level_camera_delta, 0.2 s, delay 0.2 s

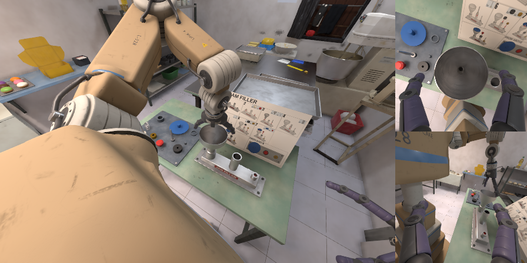R 308 342 58, -91 14 39, 36 -17 92, 126, tips 0 -74 146, 0 74 147. L 69 409 398, 10 93 35, 98 -2 -21, 126, tips 0 82 142, 0 -81 143. Base. Head 54 47. Camera 1438, 0 73 69, 100 0 0

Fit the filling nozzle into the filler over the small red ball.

R500500501 L501487502500500500500t500490504i500506503
